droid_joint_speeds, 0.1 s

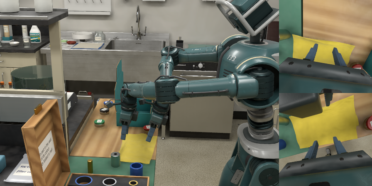R joints 85 14 -108 103 62 -75 100, 432 0 65, 31 -1 -95, -7 -100 -1, 50. L joints 85 5 -105 66 85 -69 -120, 544 -7 65, 13 -1 -99, -6 -100 0, 50. Torso joints 473. Base. Camera 351 1433 760, 8 -94 -33, -100 -9 1

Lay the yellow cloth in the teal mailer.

[-0.16, -0.03, -0.09, -0.12, -0.17, 0.12, -0.04, 0.54, -0.16, -0.05, -0.05, -0.09, -0.11, 0.12, 0.02, 0.55, 0.001, 0.000, 0.000, 0.00]
